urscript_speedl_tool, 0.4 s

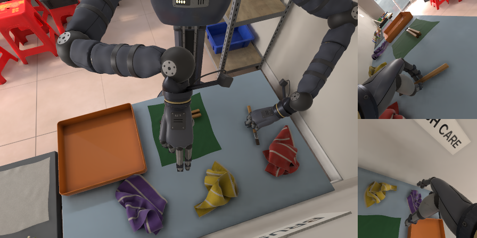R -2 524 187, 0 100 0, -3 0 -100, 96, tips 15 -12 123, 24 105 124, 6 106 125, -10 40 66, -21 39 59. L 299 824 389, 0 100 0, 100 0 8, 8, tips 15 -34 124, 24 -57 125, 6 -57 125, -10 -42 56, -22 -42 51. Base. Camera 847, -3 89 45, 100 3 0

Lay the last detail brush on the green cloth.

speedl(in_tool([0.000, 0.000, 0.000, 0.00, 0.00, 0.00]), a=5) # right
rq_move(0) # right
set_thumb([0.000, 0.000, 0.000]) # right
set_index([0.000, 0.000, 0.000]) # right
set_middle([0.000, 0.000, 0.000]) # right
set_ring([0.000, 0.000, 0.000]) # right
set_little([0.000, 0.000, 0.000]) # right
speedl(in_tool([0.004, -0.024, -0.072, 0.00, 0.02, -0.13]), a=5) # left
rq_move(255) # left
set_thumb([0.000, 0.000, 0.000]) # left
set_index([0.000, 0.000, 0.000]) # left
set_middle([0.000, 0.000, 0.000]) # left
set_ring([0.000, 0.000, 0.000]) # left
set_little([0.000, 0.000, 0.000]) # left
set_base([0.000, 0.000, 0.000])
